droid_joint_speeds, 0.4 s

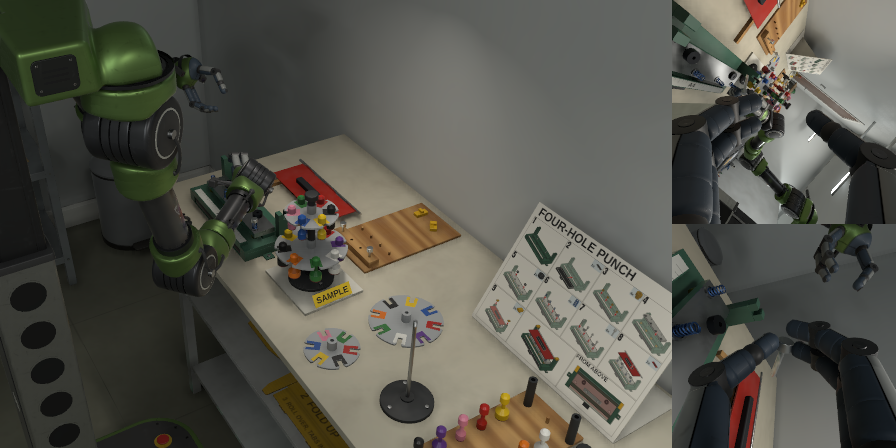R joints -40 11 84 32 -62 -37, 482 281 961, 28 96 -9, 16 4 99, 8, tips 0 -13 145, 12 11 145, -12 13 147. L joints 53 28 64 107 -105 125, 520 455 1060, 29 -90 -32, 56 -12 82, 40, tips 0 29 146, 12 -28 146, -12 -28 147. Torso joints 675. Base. Camera -256 -1315 2038, 45 68 -58, 84 -53 2

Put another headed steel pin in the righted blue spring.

[-0.22, -0.20, -0.09, 0.86, 0.58, 0.73, 1.00, 0.000, 0.000, 0.000, 0.000, 0.000, 0.000, 0.000, 0.000, 0.000, 0.00, 0.01, -0.03, -0.01, -0.02, 0.03, 0.69, 0.000, 0.000, 0.000, 0.000, 0.000, 0.000, 0.000, 0.000, 0.000, 0.000, 0.000, 0.000, 0.000]
